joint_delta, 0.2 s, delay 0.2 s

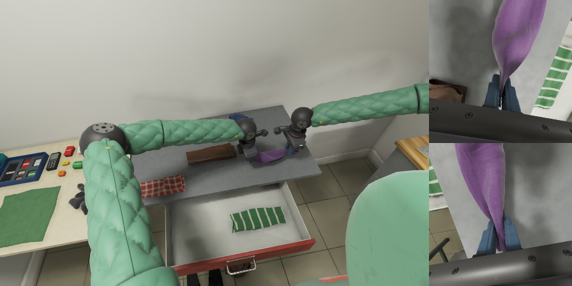R joints 90 57 -117 111 -98 60 -30, 682 -308 816, 1 10 -99, 100 -9 0, 15. L joints 87 16 -112 97 -94 60 -13, 700 -123 815, -1 -14 -99, -100 9 0, 6. Torso joints 710. Base. Camera 145 148 1645, 64 -13 -75, -28 -96 -7

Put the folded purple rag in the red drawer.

R504505491530478500536497 L504512495531489498516499 B500500500
